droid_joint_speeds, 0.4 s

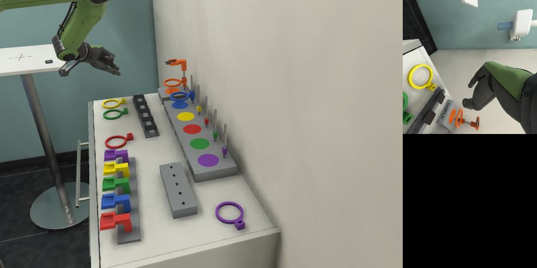R joints -48 99 119 -70 67, 395 -537 138, -1 -77 -64, 100 -4 2, 19, tips 14 23 124, 15 71 126, 7 44 74, -10 40 66. Torso joints 800. Base. Camera -795 -486 602, 80 -25 -54, -30 -95 0

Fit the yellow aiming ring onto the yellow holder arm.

[0.17, -0.20, 0.02, 0.00, -0.26, 0.81, 0.000, 0.000, 0.000, 0.000, 0.000, 0.000, 0.000, 0.000, 0.000, 0.000, 0.000, 0.000, -0.039, 0.000, 0.000, 0.000]
